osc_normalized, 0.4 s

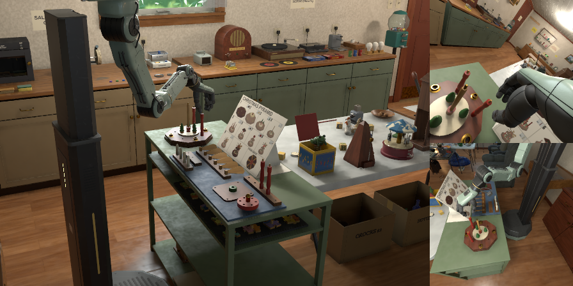R 634 360 989, 8 -1 -100, 96 26 7, 30, tips 19 31 149, 31 81 150, 8 81 150, -13 49 79. Base. Camera -529 -1707 1772, 47 79 -38, 86 -51 1

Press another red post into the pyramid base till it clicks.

[0.029, -0.549, 0.077, 0.000, 0.000, 0.000, 0.47, 0.000, 0.000, 0.000, 0.000, 0.000, 0.000, 0.000, 0.000, 0.000, 0.000, 0.000, 0.000, 0.000, 0.000, 0.000]
